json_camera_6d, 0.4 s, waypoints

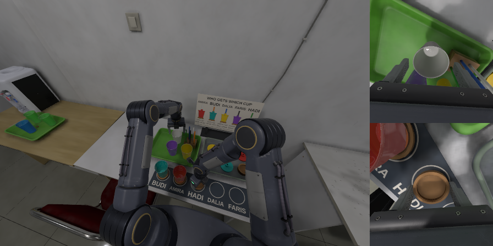R 79 350 726, 0 72 69, 72 -48 50, 71. L -57 64 896, 0 72 70, 100 -5 5, 91. Base. Camera 788, 0 -72 -70
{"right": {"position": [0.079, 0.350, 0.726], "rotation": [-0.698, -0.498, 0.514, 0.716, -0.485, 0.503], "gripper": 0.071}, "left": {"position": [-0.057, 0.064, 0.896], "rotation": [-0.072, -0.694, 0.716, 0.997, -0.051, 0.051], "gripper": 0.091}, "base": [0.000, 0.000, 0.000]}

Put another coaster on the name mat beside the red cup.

{"right": {"position": [0.079, 0.357, 0.733], "rotation": [-0.698, -0.499, 0.513, 0.716, -0.486, 0.502], "gripper": 0.065}, "left": {"position": [-0.058, 0.080, 0.912], "rotation": [-0.072, -0.695, 0.715, 0.997, -0.051, 0.051], "gripper": 0.091}, "base": [0.000, 0.000, 0.000]}
